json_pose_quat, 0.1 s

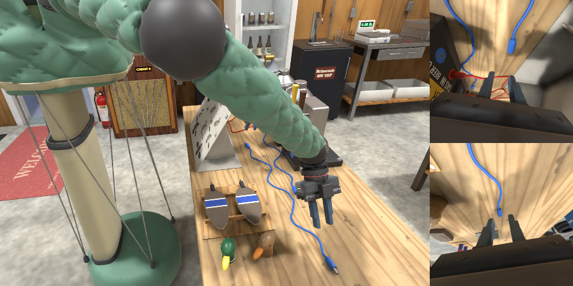R 716 -617 93, 9 -48 -87, 98 18 0, 30. L 659 -33 94, -11 49 -86, -99 -7 9, 30. Base. Camera 363 -1094 664, 10 85 -51, 99 -13 -2
{"right": {"position": [0.716, -0.617, 0.093], "rotation": [0.195, 0.619, 0.744, -0.162], "gripper": 0.030}, "left": {"position": [0.659, -0.033, 0.094], "rotation": [0.143, -0.698, 0.667, 0.219], "gripper": 0.030}, "base": [0.000, 0.000, 0.000]}

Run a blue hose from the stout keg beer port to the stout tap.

{"right": {"position": [0.717, -0.659, 0.091], "rotation": [0.187, 0.662, 0.704, -0.176]}, "left": {"position": [0.655, -0.063, 0.092], "rotation": [0.130, -0.728, 0.633, 0.230]}}
